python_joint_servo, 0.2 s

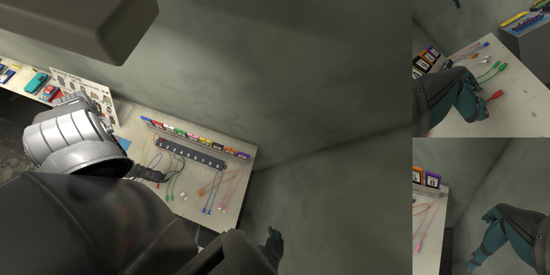R joints -54 12 4 143 5 -52 9, 251 -266 257, -1 0 -100, 100 0 -1, 96, tips 15 -12 123, 21 106 124, 4 106 125, -13 107 122. L joints -17 59 -85 92 -99 -32 128, -26 244 24, -4 -8 -100, -68 73 -3, 11, tips 17 -28 106, 18 -66 108, 6 -43 74, -10 -40 66. Torso joints 692. Base. Camera 191 42 967, 19 25 -95, 80 -59 0
right.servo_j([-0.950, 0.218, 0.071, 2.489, 0.086, -0.908, 0.164])
right.gripper.move(0.096)
right.move_thumb(0.015, -0.012, 0.123)
right.move_index(0.021, 0.106, 0.124)
right.move_middle(0.004, 0.106, 0.125)
right.move_ring(-0.013, 0.107, 0.122)
left.servo_j([-0.298, 1.029, -1.489, 1.602, -1.731, -0.554, 2.231])
left.gripper.move(0.011)
left.move_thumb(0.017, -0.028, 0.106)
left.move_index(0.018, -0.066, 0.108)
left.move_middle(0.006, -0.043, 0.074)
left.move_ring(-0.010, -0.040, 0.066)
torso.move(0.692)
base.move(0.000, 0.000, 0.000)

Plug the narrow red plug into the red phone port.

left.servo_j([-0.304, 1.021, -1.488, 1.596, -1.728, -0.561, 2.227])
left.move_middle(0.006, -0.044, 0.073)
